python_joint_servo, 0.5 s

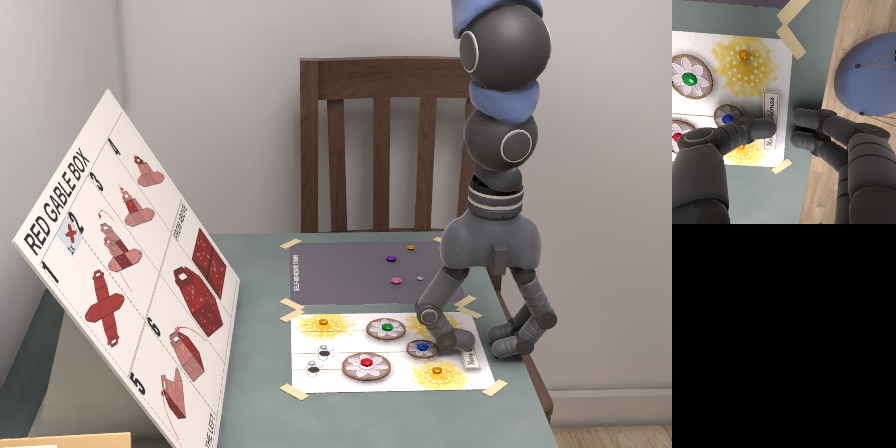R joints -48 133 16 131 -43 -2 15, 536 -393 806, 0 0 -100, -76 65 0, 17, tips 0 -20 157, 15 19 160, -15 19 160. Torso joints 640. Base. Camera 1353 212 1426, -63 -66 -42, -73 69 1
arm.servo_j([-0.839, 2.326, 0.287, 2.281, -0.751, -0.036, 0.263])
arm.gripper.move(0.017)
arm.move_thumb(0.000, -0.020, 0.157)
arm.move_index(0.015, 0.019, 0.160)
arm.move_middle(-0.015, 0.019, 0.160)
torso.move(0.640)
base.move(0.000, 0.000, 0.000)

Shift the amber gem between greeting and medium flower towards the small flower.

arm.servo_j([-0.786, 2.297, 0.277, 2.286, -0.777, 0.004, 0.385])
arm.move_thumb(0.000, -0.021, 0.159)
arm.move_index(0.015, 0.018, 0.160)
